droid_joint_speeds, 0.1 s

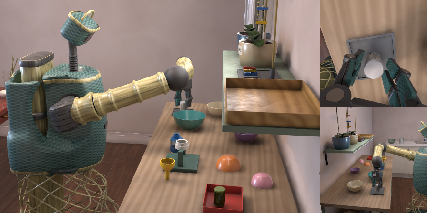R joints 109 -5 86 89 -71 -85 -149, 573 340 58, 0 0 -100, 88 -48 0, 52. Torso joints 443. Camera 662 -2054 758, -9 95 -29, 100 9 0

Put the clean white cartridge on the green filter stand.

[0.00, 0.00, 0.00, 0.00, 0.00, 0.00, 0.00, 0.70, 0.000]
